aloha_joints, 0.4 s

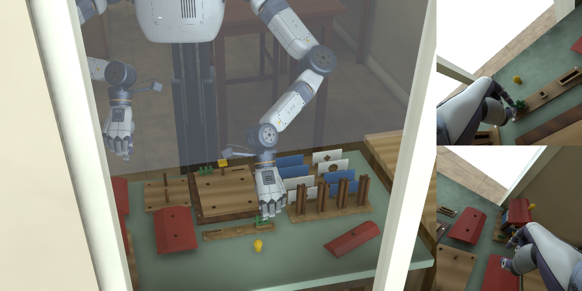R joints 68 38 -87 111 34 -77 78, 548 -108 200, 0 0 -100, 100 0 0, 11, tips 15 28 125, 15 65 125, 6 43 74, -10 40 66, -21 39 59. L joints 40 40 -63 81 22 -55 64, 617 274 44, 0 0 -100, -97 -24 0, 0, tips 18 -39 124, 18 -56 123, 6 -44 73, -10 -40 66, -22 -39 59. Torso joints 832. Base. Camera 1729 257 1066, -81 -8 -57, -6 100 -4
[0.706, 0.705, -1.099, 1.415, 0.383, -0.968, 1.114, 0.00, 0.018, -0.039, 0.124, 0.018, -0.056, 0.123, 0.006, -0.044, 0.073, -0.010, -0.040, 0.066, -0.022, -0.039, 0.059, 1.189, 0.671, -1.511, 1.934, 0.598, -1.340, 1.361, 0.12, 0.015, 0.028, 0.125, 0.015, 0.065, 0.125, 0.006, 0.043, 0.074, -0.010, 0.040, 0.066, -0.021, 0.039, 0.059, 0.832, 0.000, 0.000, 0.000]

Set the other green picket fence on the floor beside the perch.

[0.691, 0.766, -1.078, 1.575, 0.383, -1.067, 1.146, 0.00, 0.018, -0.044, 0.122, 0.018, -0.051, 0.121, 0.006, -0.043, 0.073, -0.009, -0.040, 0.065, -0.021, -0.039, 0.059, 1.189, 0.672, -1.511, 1.935, 0.598, -1.341, 1.362, 0.11, 0.015, 0.028, 0.125, 0.015, 0.065, 0.125, 0.006, 0.043, 0.073, -0.010, 0.040, 0.066, -0.021, 0.039, 0.059, 0.832, 0.000, 0.000, 0.000]
